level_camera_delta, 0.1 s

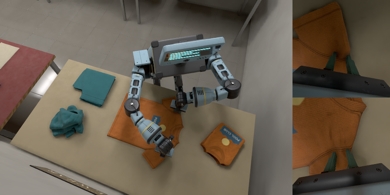R 80 1225 207, 0 100 0, 94 -1 -35, 30. L 195 1225 505, -1 100 0, 94 1 -35, 30. Base. Camera 1239, -3 89 45, 100 3 0

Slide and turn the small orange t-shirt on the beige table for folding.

R501504499501500500494 L501503499500500499494 B500500500
